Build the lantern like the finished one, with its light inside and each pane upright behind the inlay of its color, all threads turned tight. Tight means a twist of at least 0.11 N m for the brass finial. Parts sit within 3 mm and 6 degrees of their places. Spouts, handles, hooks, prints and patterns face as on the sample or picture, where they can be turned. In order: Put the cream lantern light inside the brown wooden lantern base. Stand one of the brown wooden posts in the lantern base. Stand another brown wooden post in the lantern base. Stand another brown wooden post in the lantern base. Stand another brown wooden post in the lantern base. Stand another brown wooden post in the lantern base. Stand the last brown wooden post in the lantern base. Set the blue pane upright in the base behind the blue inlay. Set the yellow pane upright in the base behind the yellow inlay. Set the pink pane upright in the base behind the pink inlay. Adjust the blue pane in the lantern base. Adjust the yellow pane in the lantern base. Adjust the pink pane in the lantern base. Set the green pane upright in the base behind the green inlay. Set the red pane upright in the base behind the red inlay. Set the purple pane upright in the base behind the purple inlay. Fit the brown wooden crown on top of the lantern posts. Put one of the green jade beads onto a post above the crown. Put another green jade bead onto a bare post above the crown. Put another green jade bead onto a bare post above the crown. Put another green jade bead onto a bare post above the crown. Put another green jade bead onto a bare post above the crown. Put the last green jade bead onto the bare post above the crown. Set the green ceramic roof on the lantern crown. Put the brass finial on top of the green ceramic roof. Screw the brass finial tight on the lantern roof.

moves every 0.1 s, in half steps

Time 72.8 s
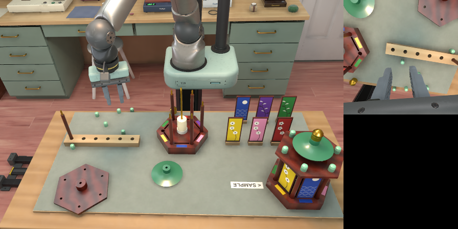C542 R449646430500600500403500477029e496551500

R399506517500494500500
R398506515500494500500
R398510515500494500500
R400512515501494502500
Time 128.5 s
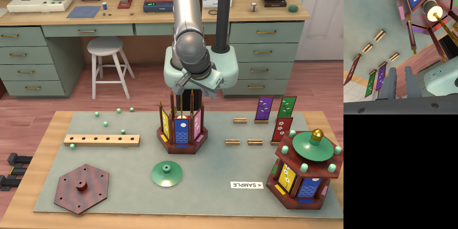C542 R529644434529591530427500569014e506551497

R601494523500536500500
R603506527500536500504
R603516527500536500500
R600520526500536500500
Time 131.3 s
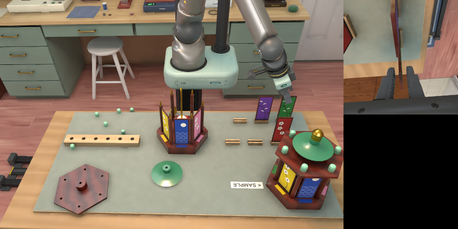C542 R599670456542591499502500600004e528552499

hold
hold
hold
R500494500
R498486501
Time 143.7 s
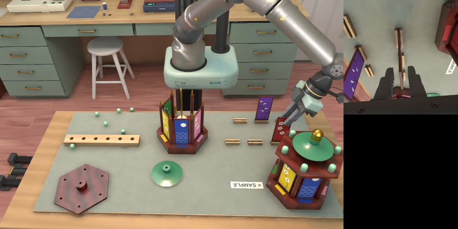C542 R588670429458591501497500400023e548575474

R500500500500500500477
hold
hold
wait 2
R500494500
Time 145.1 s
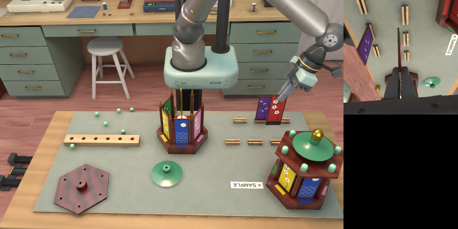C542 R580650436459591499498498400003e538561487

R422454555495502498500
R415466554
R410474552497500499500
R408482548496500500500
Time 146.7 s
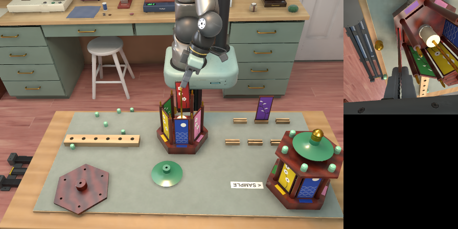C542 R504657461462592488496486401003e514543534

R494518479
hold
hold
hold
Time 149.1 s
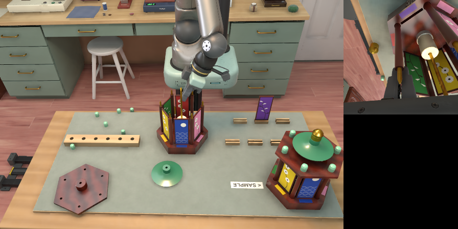C542 R504665454457590502496500400003e514546513

R500502500499500498510
R500502500499500498507
hold
hold
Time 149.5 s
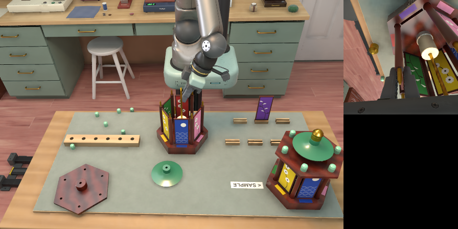C542 R504665454458591501496500400010e514546513

hold
hold
hold
R500494500
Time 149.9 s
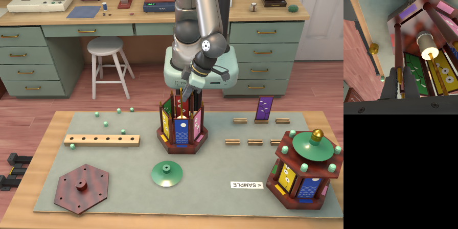C542 R504665454458591501496500400010e514546513

R500488500
R500484500
R500484500
R500484500
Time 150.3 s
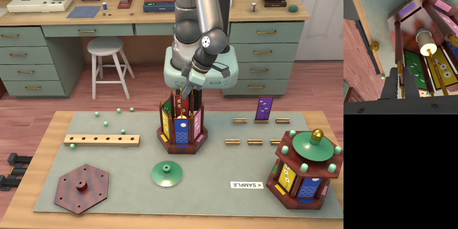C542 R504661454458591501496499400010e514545516

R500484500
R500482500
R500478500
R504464500
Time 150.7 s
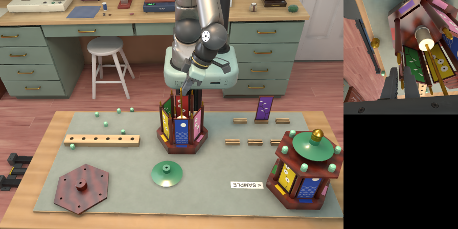C542 R505657454458591501496500400010e514544519

R514452502
R535448503
R556454505501500502504
R579470505
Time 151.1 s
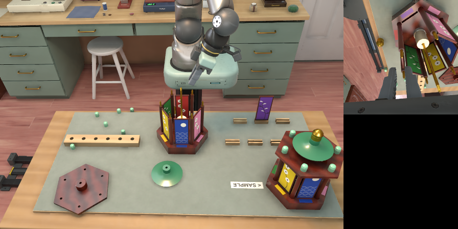C542 R514646455457590501496499400014e515543526

R594490504500500500505
R602508502
R605520503502500499503
R606528502
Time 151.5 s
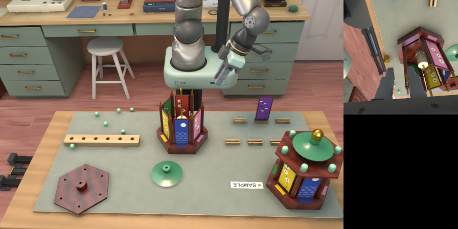C542 R537648456457590502496500400022e518545519

R606530501
R604530502
R606530501e536526433
R604528502
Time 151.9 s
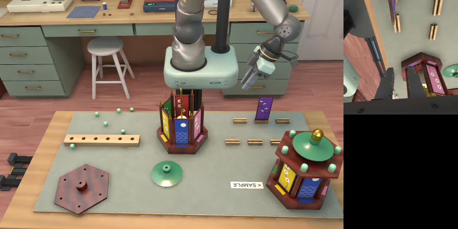C542 R560655456457590502496500400022e526550504

R599528502
R589528503
R572528502
R543522501
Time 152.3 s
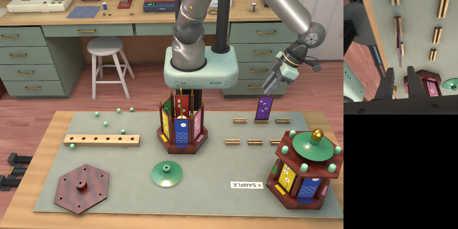C542 R578661456457590502496500400022e537557493

R521516501
R506508499
hold
hold
hold
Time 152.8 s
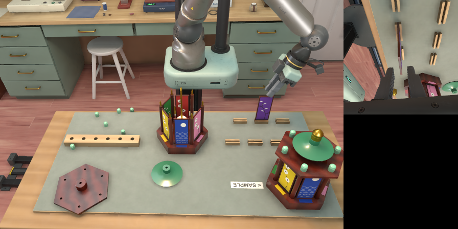C542 R580662456458591502496500400022e539558491

R503508501
R504518500
R504530500498498501500
R503534501
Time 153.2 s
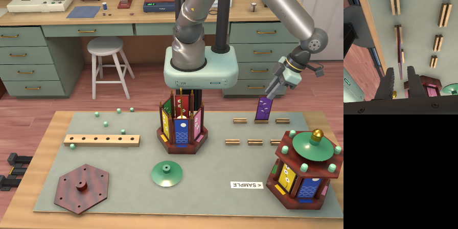C542 R580666456457590501497500400022e540560490

R501528502
R499516498
R500506500
hold
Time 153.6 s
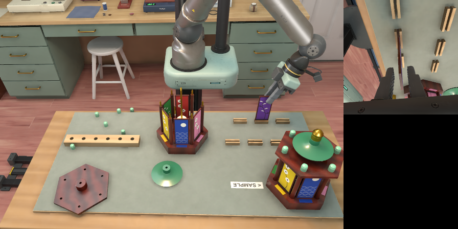C542 R580670456457590501497499400022e542561488

R500500500
R500500500500500500478
hold
hold
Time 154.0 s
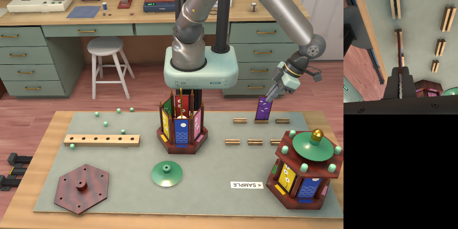C542 R580670456457590501497499400003e542561488

hold
hold
R500494500
R500486500
R497474499499502498500
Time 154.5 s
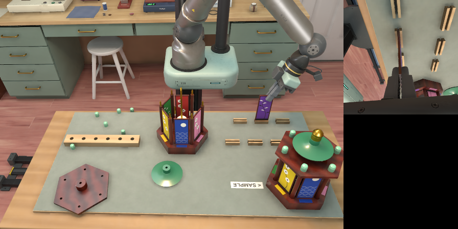C542 R580669456457590501497499400003e541561489

R493464499499506498500
R479460499497514499500
R468464498498522501500
R455472496497528499500
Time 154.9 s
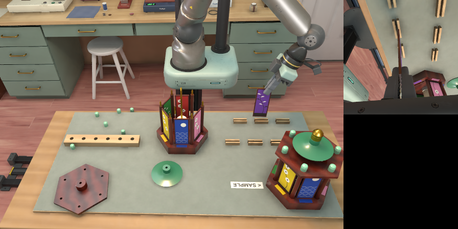C542 R576661456458591504487498401003e536557493

R447482493496532500500
R442488491496534500500
R442494491496534500500
R441496494496534500500
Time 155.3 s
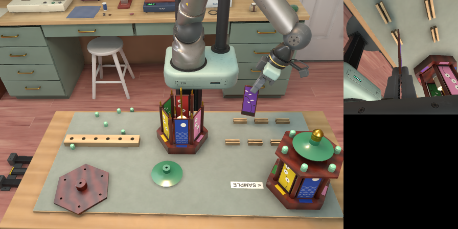C542 R564658454461591511462495408003e530553497

R442498496496532502500
R442498496495532503500
R442498496495534503500
R441496498496534502500
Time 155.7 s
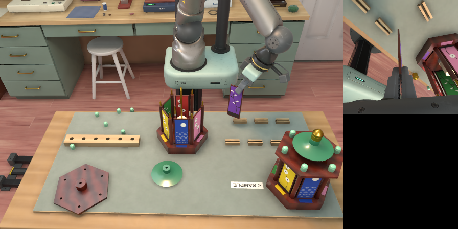C542 R551657454463591517440491420003e525551500

R441496498496532502500
R442496500495532503500
R442498500495532503500
R440500497495532503500
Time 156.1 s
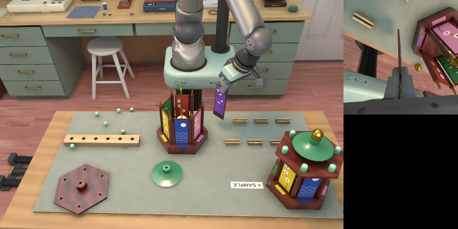C542 R538657453467592523422487438003e521549503

R437504491497530504500
R436510483499522503500
R438512480498514501500
R453510483498506501500
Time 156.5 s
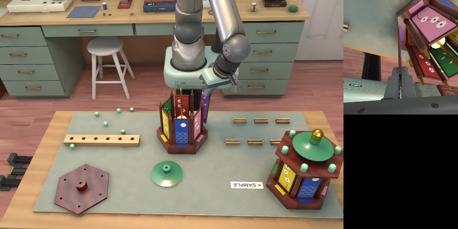C542 R524658450470592527413485453003e517549502

R470508490
R487506493
hold
hold
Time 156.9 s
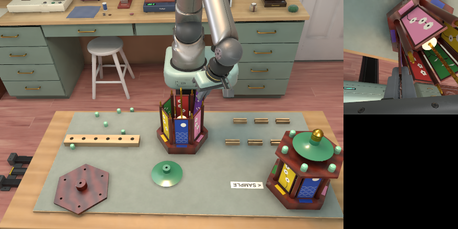C542 R520660449470592527413485454003e516550501

hold
R502504504497500499500
R503508505494500496500
R504508503
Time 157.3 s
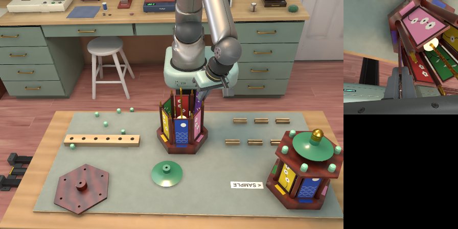C542 R520661449471593524413485454003e516549502

R502508499
R496508497
R491506496
R489506501
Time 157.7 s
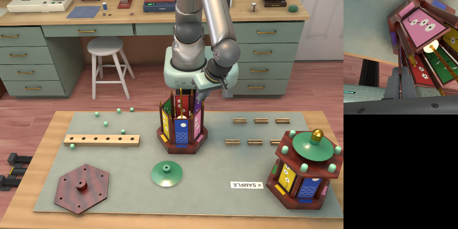C542 R520662449472593524412486454003e516550501

R494502505
R497502499508500503500
R499504489519502502500
R496506487519502497500
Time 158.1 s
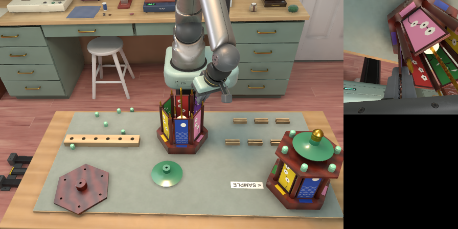C542 R519663447473591531412490454003e516551498

R491504491513500491500
R490504494510500488500
R490508494508500489500
R494510496
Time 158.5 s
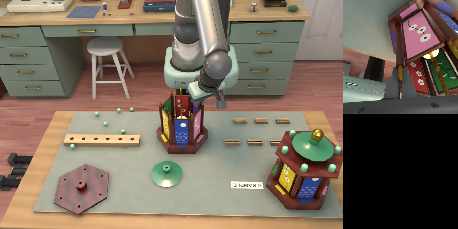C542 R517664446480591537412500453003e514553493

R497508499
hold
hold
R500498500
R501490502
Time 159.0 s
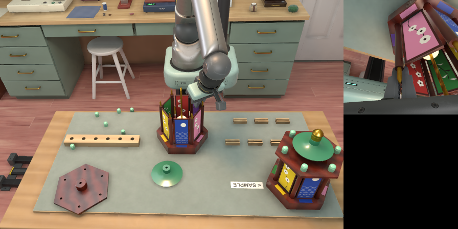C542 R517664446480591537412500453003e513554492

R502482504499500503500
R504480504496500504500
R509486509491500509500
R511492512487498513500
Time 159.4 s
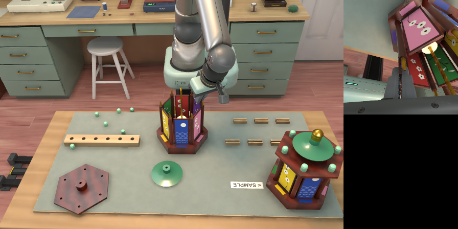C542 R518661447475591532412493453003e515552496

R511494512488498513500
R509494509491500509500
hold
hold
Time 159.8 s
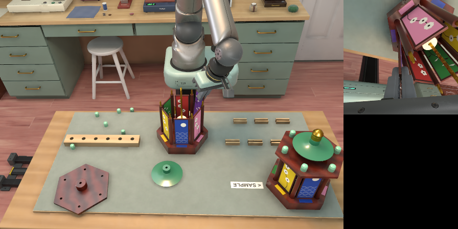C542 R520660449470592527413485454003e517550501

hold
hold
R500506504496500500500
R501512506493500499500
